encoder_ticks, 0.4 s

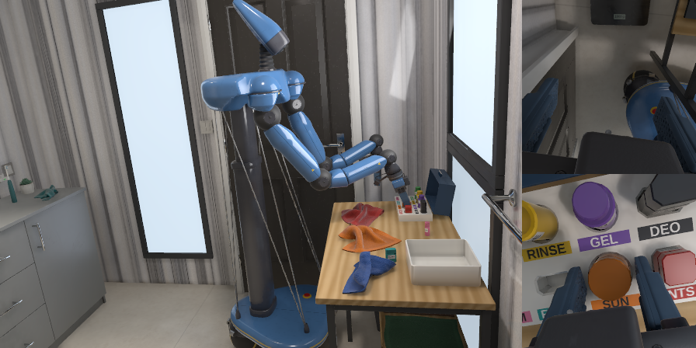R joints -29 29 77 -8 -88 23, 610 45 53, 33 3 -94, 9 -100 0, 49. L joints 32 16 96 0 -112 -32, 458 449 36, 0 0 -100, 0 -100 0, 94. Torso joints 649. Base. Camera 625 -1838 712, -34 91 -25, 94 32 -11
1716,2372,2930,1957,1046,2312,49,2409,2231,3140,2048,773,1688,94,649,0,0,2048

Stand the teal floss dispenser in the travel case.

1747,2346,3057,1965,950,2275,49,2408,2231,3141,2048,772,1688,94,649,0,0,2048
